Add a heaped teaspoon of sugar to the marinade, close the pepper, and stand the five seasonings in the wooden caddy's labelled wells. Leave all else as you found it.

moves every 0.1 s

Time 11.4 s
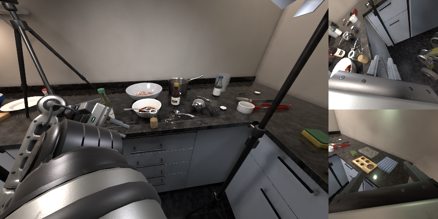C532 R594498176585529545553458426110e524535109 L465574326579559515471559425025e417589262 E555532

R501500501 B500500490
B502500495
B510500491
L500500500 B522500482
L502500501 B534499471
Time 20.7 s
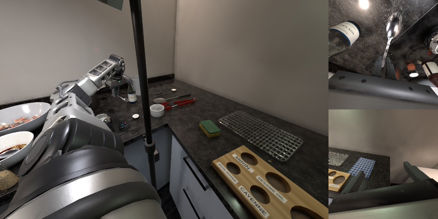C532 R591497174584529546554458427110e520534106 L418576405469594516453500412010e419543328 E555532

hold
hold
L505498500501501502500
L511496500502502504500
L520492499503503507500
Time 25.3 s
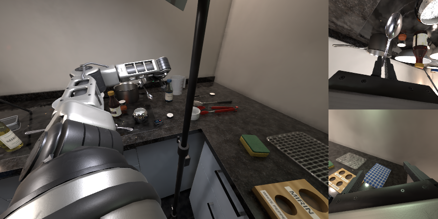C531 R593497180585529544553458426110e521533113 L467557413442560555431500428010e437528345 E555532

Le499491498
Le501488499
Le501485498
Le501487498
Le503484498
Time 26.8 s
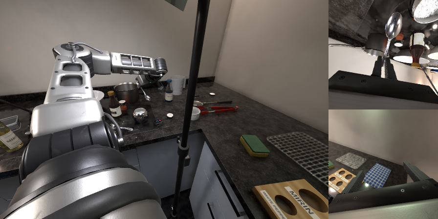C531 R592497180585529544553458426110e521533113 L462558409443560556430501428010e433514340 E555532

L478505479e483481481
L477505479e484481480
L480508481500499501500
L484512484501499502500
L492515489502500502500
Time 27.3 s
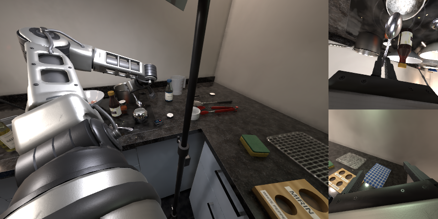C531 R593497180585529544553458426110e521533113 L452562399442559556431500428010e426505332 E555532

L498517494503500503500
L502519497503500504500
L503519498503500504500
L503516497502500503500
L503513497502500502500
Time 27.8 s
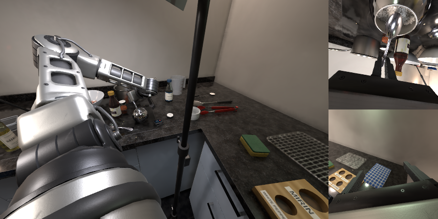C531 R593497180585529544553458426110e521533113 L452571396438552559431500428010e428510335 E555532

L504510496
L505509496501500501500
L505509496501500501500
L505509495
L505508495
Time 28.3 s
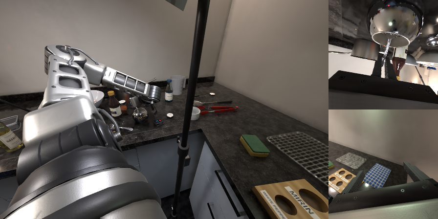C531 R593497180585529544553458426110e521533113 L454577394437550560431500428010e429515338 E555532

L505509495
L505509496
L504507496498500498500
L502505498496500495500
L501503500494500493500
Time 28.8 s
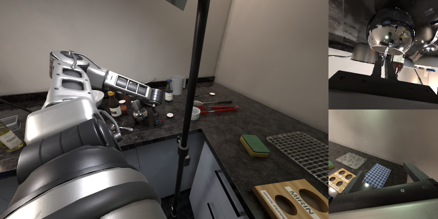C531 R593497180585529544553458426110e521533113 L457580392439554559431501428010e429518339 E555532

L499502501492500492500
L499501501492500491500
L498500502492500491500
L498500502492500492500
L497501502492500492500
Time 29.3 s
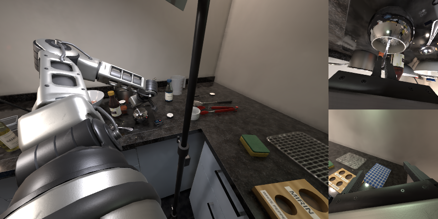C531 R593497180585529544553458426110e521533113 L456581393449570549431500428010e427511335 E555532

L497501503492500492500
L496500504492500492500
L496500504493500492500
L496501504493500491500
L495501505492500492500
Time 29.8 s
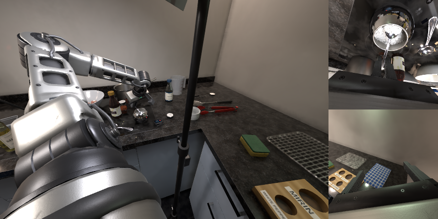C531 R593497180585529544553458426110e521533113 L454582395461584538431501428010e424508331 E555532

L494500505492500492500
L494501505493500492500
L495499505493500492500
L496499505492501492500
L497498503492500492500
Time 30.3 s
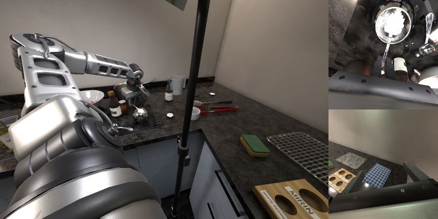C531 R593497180585529544553458426110e521533113 L451582398474593525431500428010e422509330 E555532

L498496502493500492500
L498496501494500494500
L499497500495500495500
L500499500
hold
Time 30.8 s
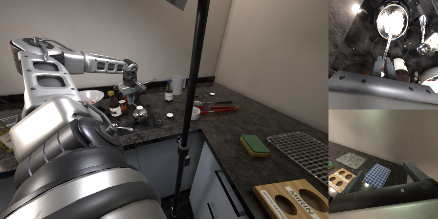C531 R593497180585529544553458426110e521533113 L450580398484597516431500428010e421511330 E555532

hold
hold
hold
hold
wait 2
L500493500
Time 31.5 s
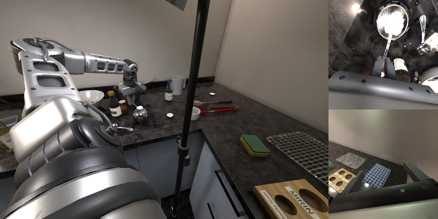C531 R593497180585529544553458426110e521533113 L450580398484597516431500428010e421511330 E555532

L500486497
L498483489500498500500
L497483480500496500500
L495483473500494500500
L492485469499493500500
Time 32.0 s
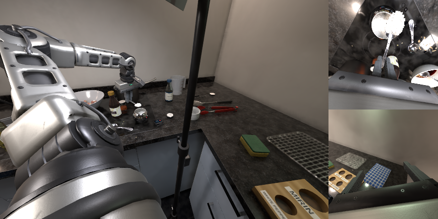C531 R593497180585529544553458426110e521533113 L449572391483597516435501424010e419504323 E555532

L487487469499493500500
L482490471500493500500
L475493476500493500500
L470496480499493500500e488495474
L467498484499494500500
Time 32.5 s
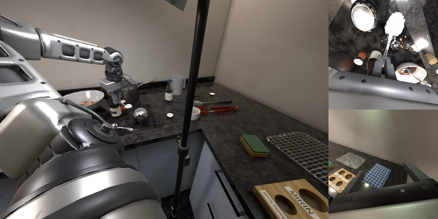C531 R593497180585529544553458426110e521533113 L438567377481597513445501416010e412498309 E555532

L466499487500494501500
L466499487500494501500
L466499487500495500500
L465499488500494500500
L465500489500494501500
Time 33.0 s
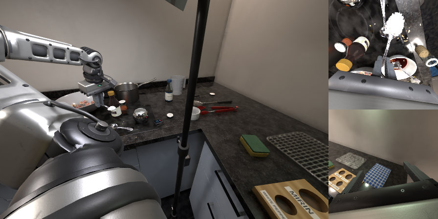C531 R592497180585529544553458426110e521533113 L419567370480597511455500411010e408497297 E555532

L465501491500494501500
L465501493500494500500
L464502495500493500500
L464503496500493500500
L464504498500493501500
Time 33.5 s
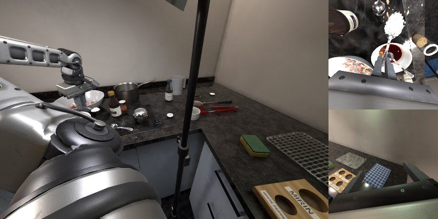C531 R593497180585529544553458426110e521533113 L400568366478597508466500406010e406498291 E555532

L464504500500493501500
L464505502500493501500
L465506503500493500500
L465507505500493500500
L465507506500493501500
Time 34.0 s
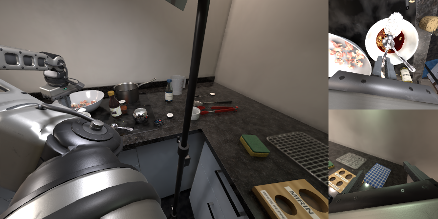C531 R593497180585529544553458426110e521533113 L381571367477597505478500402010e404503295 E555532

L466508507500493501500
L467507507500494501500
L474506505500495501500
L482504503500496500500
L491502502
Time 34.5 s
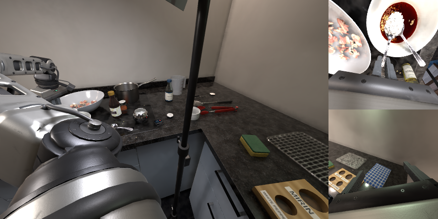C531 R593497180585529544553458426110e521533113 L365574370476597502489500401010e404509302 E555532

hold
L500500500
hold
L500499500501500501500
L500499500501500503500
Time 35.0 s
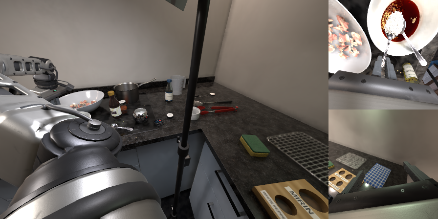C531 R593497180585529544553458426110e521533113 L365574371475597503489500401010e404509303 E555532

L501499500501500506500
L501499500501500510500e502492495
L500498500501500513500
L501498500502500515500
L501497499502500517500
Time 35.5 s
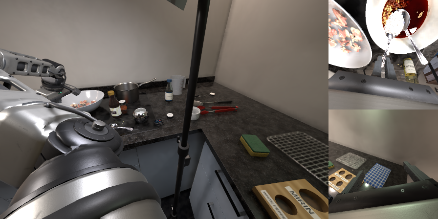C531 R593496180585529544553458426110e521533113 L365573371454589505489500401010e405504301 E555532

L503497499502500517500
L504497500502500517500
L505497500502500517500
L506497499502500517500
L506497499502500517500
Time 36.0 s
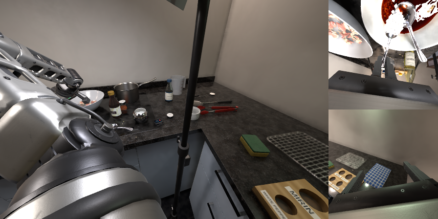C531 R593496180585529544553458426110e521533113 L367572370428569509489501401010e412495304 E555532

L506497499501500516500
L506497500501500515500
L506497500502500513500e505501511
L505497500502500511500
L504498499501500509500
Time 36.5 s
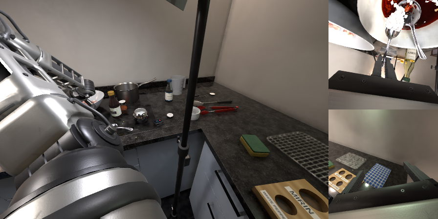C531 R593496180585529544553458426110e521533113 L370570370414549511488501401010e416494311 E555532

L504498499500500508500
L504497499501499508500
L504497500501500508500
L504497500501500508500
L505497499501500508500
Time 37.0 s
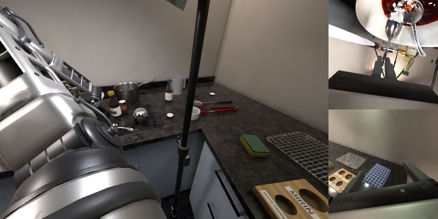C531 R593496180585529544553458426110e521533113 L372569370407535511488501401010e419495315 E555532

L505497499501500509500
L505497500500500508500
L504498500500500506500
hold
L500499500
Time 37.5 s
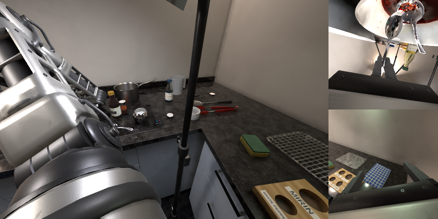C531 R593496180585529544553458426110e521533113 L374568369404526511488500401010e421497319 E555532

L500499500500500501500
hold
L500500500500500500500
hold
hold
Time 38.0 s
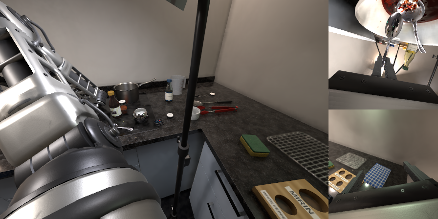C531 R593496180585529544553458426110e521533113 L374567369404525511488500401010e421497320 E555532

hold
hold
hold
hold
hold
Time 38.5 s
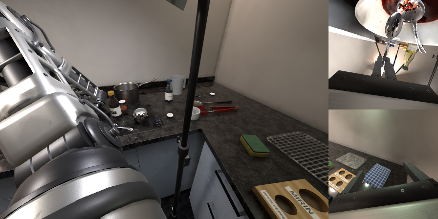C531 R593496180585529544553458426110e521533113 L374567369404525511488500401010e421497320 E555532

hold
hold
hold
hold
hold
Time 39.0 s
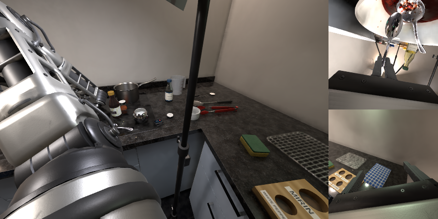C531 R593496180585529544553458426110e521533113 L374567369404525511488500401010e421497319 E555532

hold
hold
hold
Le492505495
Le484511490
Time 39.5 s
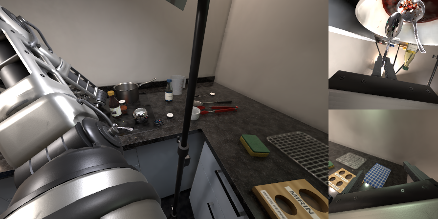C531 R593497180585529544553458426110e521533113 L374567369404525511488500401010e419497319 E555532

Le482514489
Le483515489
Le483516489
Le484517489
Le485518489
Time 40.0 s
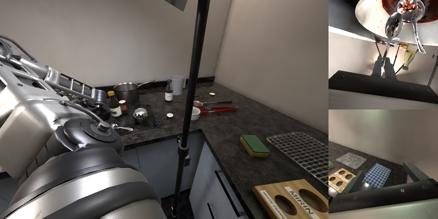C531 R593497180585529544553458426110e521533113 L374568369404525511488500401010e410505313 E555532

Le486519489
Le487519489
Le488520490
Le489521491
Le490520491
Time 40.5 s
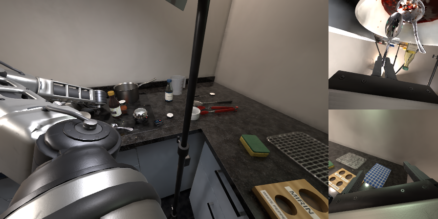C531 R593497180585529544553458426110e521533113 L374568369404525511488500401010e403516307 E555532

hold
hold
hold
hold
hold
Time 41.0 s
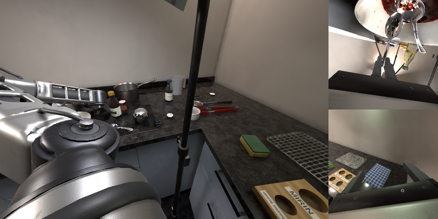C531 R593497180585529544553458426110e521533113 L374568369404525511488500401010e402519306 E555532

hold
hold
hold
hold
hold
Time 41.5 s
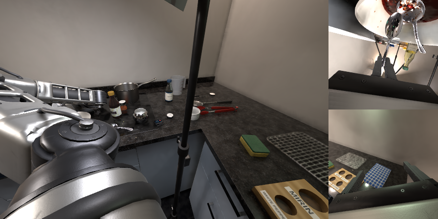C531 R593497180585529544553458426110e521533113 L374568369404525511488500401010e402519306 E555532

L500497500500500497500
L500492500500500494500
L501486499499500490500e500488490
L502482500498500487500
L507479503498500484500
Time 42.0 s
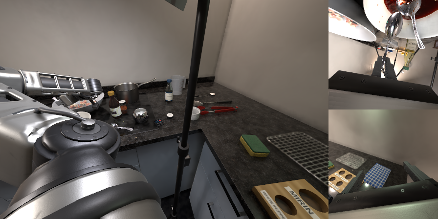C531 R593497180585529544553458426110e521533113 L375561370409541511488500401010e401515301 E555532

L514478506498502483500
L528480512498505485500
L540483519498508487500e503503512
L547485522498509488500
L548487522497509488500e509495520
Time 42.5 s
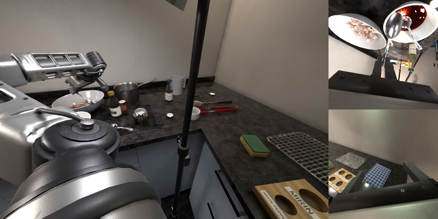C531 R592497180585529544553458426110e521533113 L394551378425564518477500403010e402515303 E555532

L549489521497510488500e512489521
L550493521496511488500
L551497521496511487500
L551500521495511487500
L552503520495510487500
